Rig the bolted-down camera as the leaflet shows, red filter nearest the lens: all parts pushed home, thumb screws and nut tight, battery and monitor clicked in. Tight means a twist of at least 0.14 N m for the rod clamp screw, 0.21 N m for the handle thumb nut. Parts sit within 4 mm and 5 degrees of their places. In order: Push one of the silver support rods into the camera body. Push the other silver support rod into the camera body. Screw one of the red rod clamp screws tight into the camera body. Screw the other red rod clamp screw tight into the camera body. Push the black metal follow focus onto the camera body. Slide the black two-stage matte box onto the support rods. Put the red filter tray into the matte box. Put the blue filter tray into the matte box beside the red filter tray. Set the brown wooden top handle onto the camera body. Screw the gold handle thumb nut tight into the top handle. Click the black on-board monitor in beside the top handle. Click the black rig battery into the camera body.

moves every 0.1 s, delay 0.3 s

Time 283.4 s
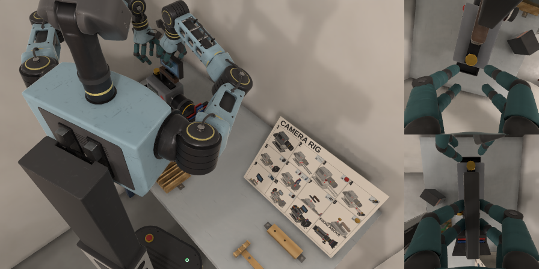C552 R470689485485597521576498565013t519486630i519515630m481515631r481486630e520656412 L446706510514599490445500417037t519527631i519473631m481474631r481526631e376647472

hold
hold
hold
Rt500523489m500461471
R501498498
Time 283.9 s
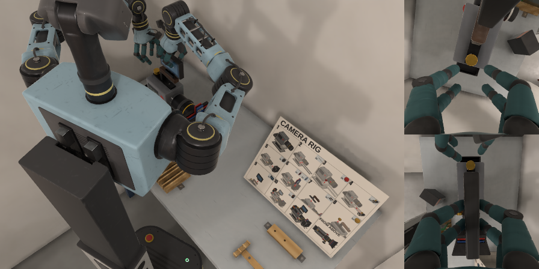C552 R470689485485597521576498565013t519486630i519515630m481515631r481486630e520656412 L446706510514599490445499417037t519527631i519473631m481474631r481526631e376647472

R501496498
R501495498
hold
hold
hold
R501498497500501501500
